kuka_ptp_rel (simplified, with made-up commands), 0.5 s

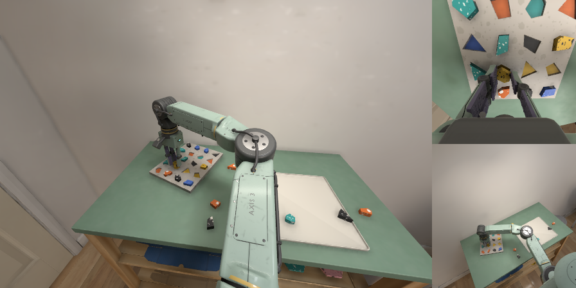R joints 14 107 -91 75 -74 94 -95, 769 251 50, 0 -1 -100, -40 -92 1, 27. Torso joints 581. Base. Camera 245 10 492, 84 10 -54, 11 -99 0

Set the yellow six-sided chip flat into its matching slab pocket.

PTP_REL {A1 -0.13, A2 -0.22, A3 -0.17, A4 -0.04, A5 -0.17, A6 -0.20, A7 0.03}
GRIP(21.1)
